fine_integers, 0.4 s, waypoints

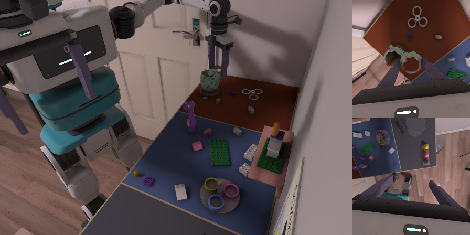R 391 -153 1211, 0 0 -100, 0 -100 0, 128. L 273 531 962, 1 0 -100, 96 -29 1, 78. Base. Camera 829 -240 1472, -58 52 -63, 71 70 -8
39056,-15301,121150,-31411,8,13,12800,27294,53113,96227,25195,18634,74,7821,0,0,0

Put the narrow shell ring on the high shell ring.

38992,-15351,121113,-31414,7,-4,12800,20954,56134,95627,25544,18304,23,7623,22,1,-1
